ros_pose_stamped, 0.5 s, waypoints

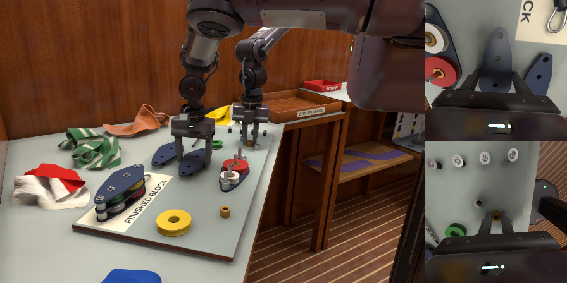R 384 -222 33, 0 0 -100, -100 -1 0, 20. L 508 -30 36, 1 0 -100, 100 0 1, 72. Base. Camera 223 736 416, 27 -89 -37, -96 -29 0
right_pose: {position: {x: 0.3844, y: -0.2224, z: 0.0325}, orientation: {x: 0.709, y: -0.705, z: -0.002, w: 0.001}}
right_gripper: {position: 0.0204}
left_pose: {position: {x: 0.5083, y: -0.0296, z: 0.0362}, orientation: {x: 0.706, y: 0.708, z: 0.003, w: 0.001}}
left_gripper: {position: 0.0722}
base: {forward: 0.0000, left: 0.0000, turn_left: 0.000}

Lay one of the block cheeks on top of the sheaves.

right_pose: {position: {x: 0.3845, y: -0.2226, z: 0.0323}, orientation: {x: 0.707, y: -0.707, z: 0.001, w: 0.000}}
right_gripper: {position: 0.0100}
left_pose: {position: {x: 0.4796, y: -0.0241, z: 0.0915}, orientation: {x: 0.706, y: 0.708, z: 0.001, w: -0.003}}
left_gripper: {position: 0.0622}
base: {forward: 0.0001, left: -0.0001, turn_left: 0.000}
